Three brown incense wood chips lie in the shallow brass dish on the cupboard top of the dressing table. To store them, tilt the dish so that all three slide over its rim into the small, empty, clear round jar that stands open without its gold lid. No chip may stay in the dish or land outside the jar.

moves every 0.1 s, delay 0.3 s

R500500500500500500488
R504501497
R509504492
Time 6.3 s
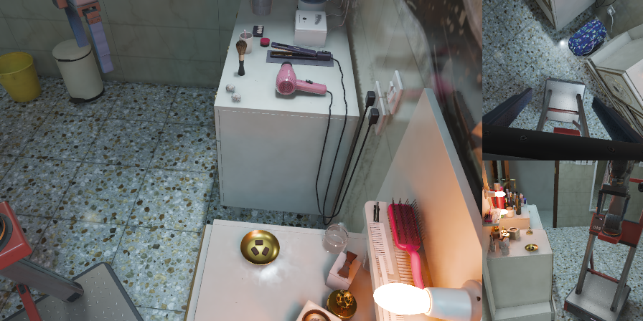C547 R413622446500600500562500422128e344563368

R518508485
R528512478500501500500
R535515472500503501500
R538516469499504501500
R539517467499504501500
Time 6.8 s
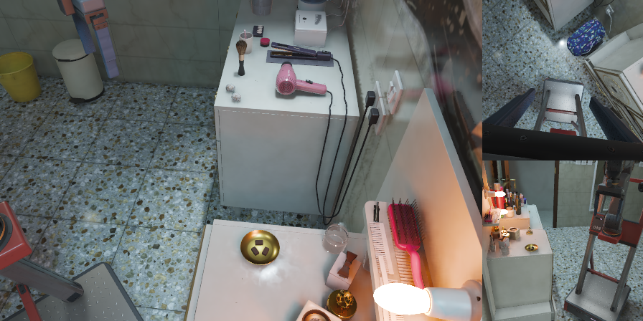C547 R419624442500600500562500422116e344563368

R539518467499505501500
R539518467499505501500
R539519469498505501500
R539519468498506501500
R539519468499506502500
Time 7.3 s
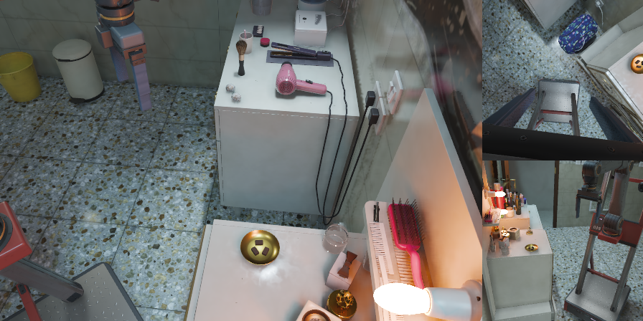C547 R440634424496600500556502417116e350563371

R538519468499506502500
R538520469498507501500
R538521469498507501500
R538522469499507502500
R537522469499507502500
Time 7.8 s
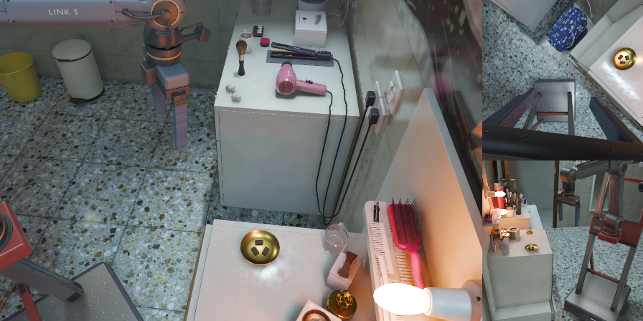C547 R461644407492600499546503411116e365565375

R537522469498507502500
R537524470498508503500
R536525470499509503500
R535527471499509503500
R534528472498510503500
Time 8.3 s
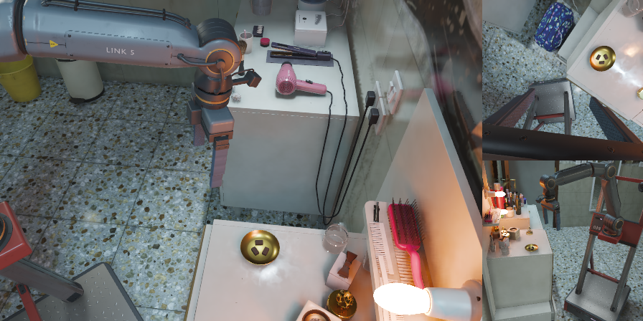C547 R482656390487599498533503406116e385571375

R533531473498511503500
R531533474498512504500
R527535478498514504500
R521538482498515505500
R513532488499511504500
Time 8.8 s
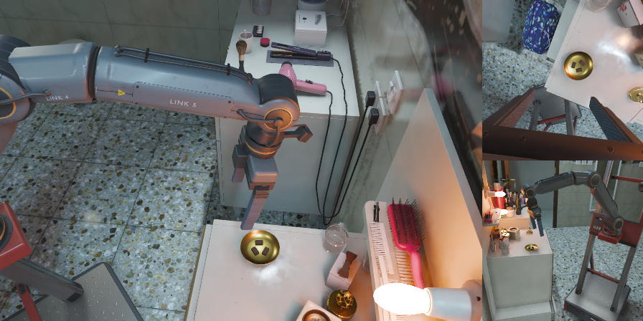C547 R500672374479598499514502401116e408584371

R507525495499506502500
R502512499
hold
hold
R500502500
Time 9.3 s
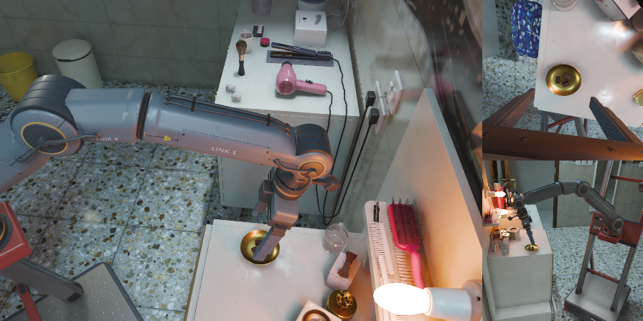C547 R508689368472596502495500400116e424599367

R500510500
R501518500
R501527501500499500500
R501531501
R501526501500499500500
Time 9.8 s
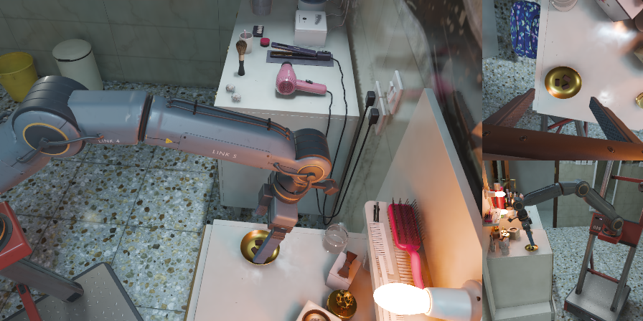C547 R509692368473596501495500400116e425600367

R501518500
R500510500
R500505500
R500502500
hold
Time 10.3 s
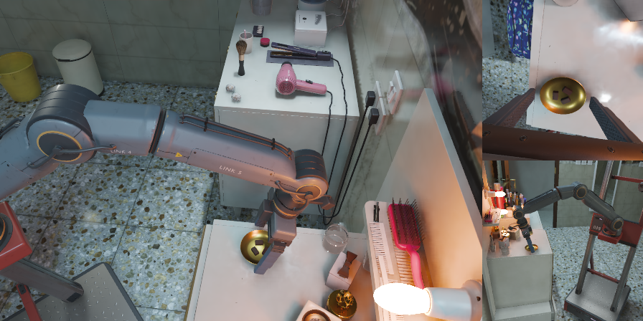C547 R509705368472596501496500400116e428604367

R500500500500500500462
hold
hold
hold
hold
hold
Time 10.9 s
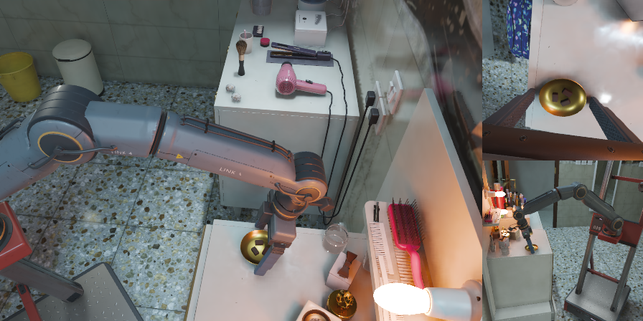C547 R509706368472596501496500400109e428604367

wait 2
R500492500
R501483500500501499500
R504471500500504498500
R508464500500508497500
R510467500499511494500
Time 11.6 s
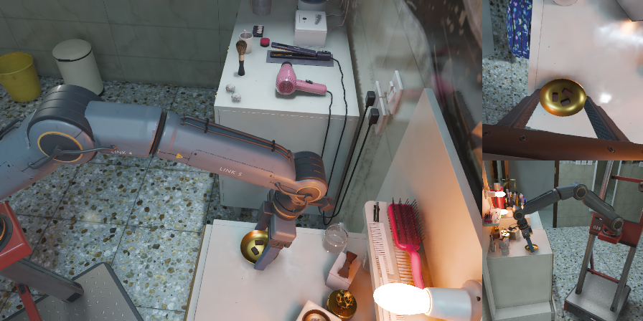C547 R509706368472596501496500400091e428604367

R512474500499513490500
R513481500498513488500
R514484499497513488500
R515487500496513487500
R516489499495512487500
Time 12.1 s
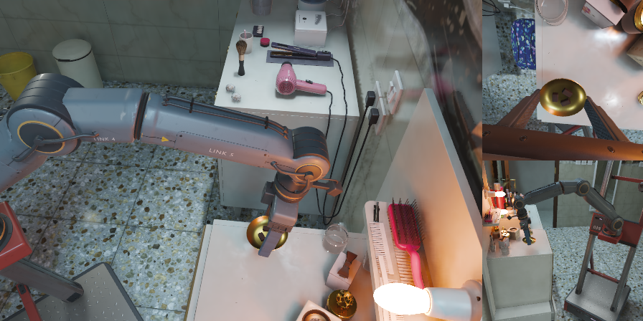C547 R514689368482598504480500402091e422597367

R517490499495512488500
R518491499494512488500
R518493499493512488500
R519494499493512488500
R521496498493512489500
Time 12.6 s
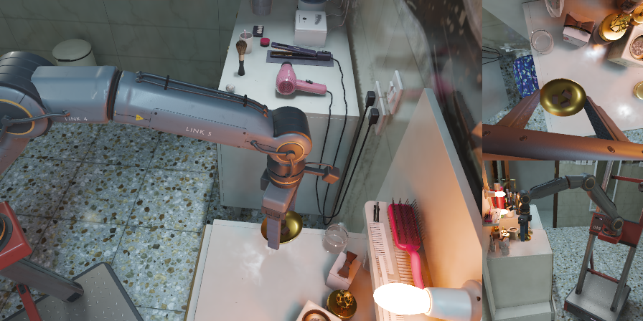C547 R522682368506600497457500410091e414589368

R521495499492512489500
R522497499491513489500
R522498499491513490500
R522500498490512491500
R522500498490512491500
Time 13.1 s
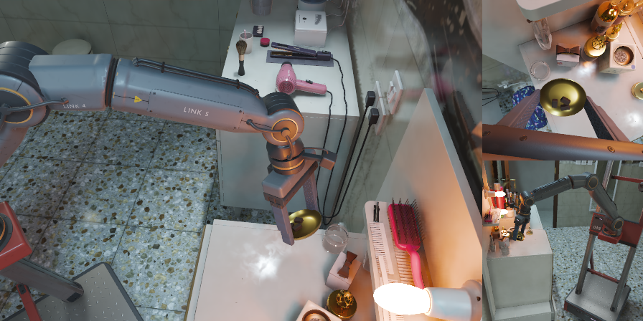C547 R533679367524595481438500422091e412588373

R523500499490512491500
R524500499489512491500
R526501498489512492500
R528503498491512494500
R525503499494508497500
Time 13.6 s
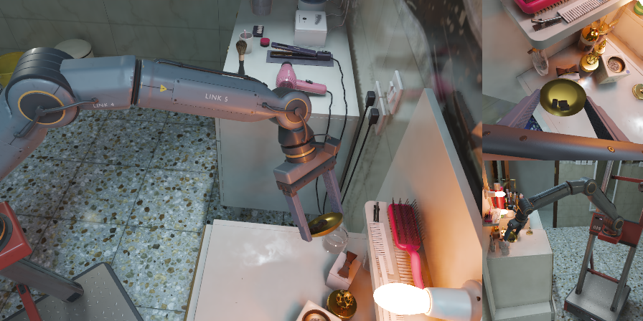C547 R545679366533584458421500439091e420595380

R518502500497503498500
R509500499
R503500499
hold
hold
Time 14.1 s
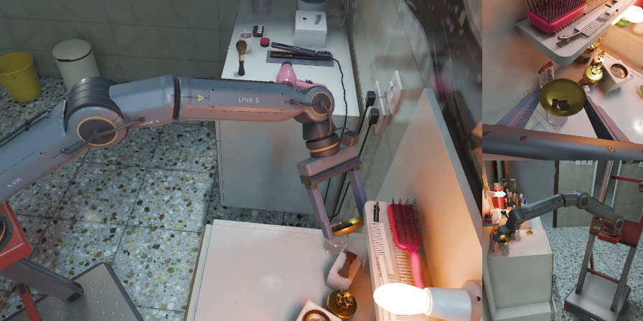C547 R558680366531575441412500453091e433614386

R500501500497500499500
R501502499495500497500
R501505496491500495500
R501507493488501494500
R501507496486501493500
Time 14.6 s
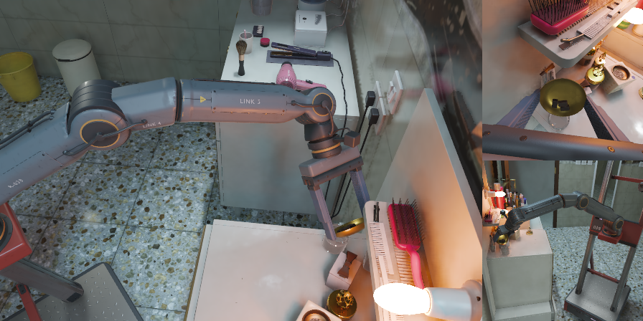C547 R559680365532573440412500453091e433615386

R500504498486500493500
R498501501486500493500
R498499503486500493500
R497498506486500493500
R497498505487500493500
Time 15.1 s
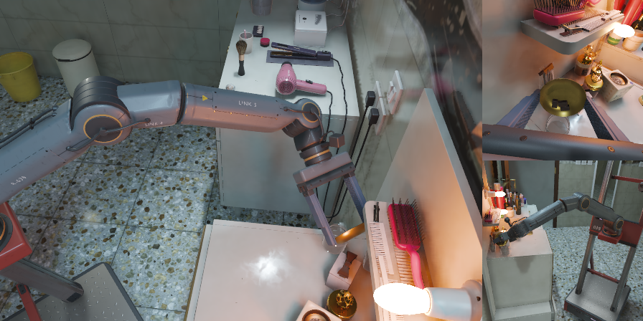C547 R560683363539555426412500453091e433616390

R497498505487500493500
R498498505487500494500
R498500504490500495500
R499499503494500496500
R499499501497500498500
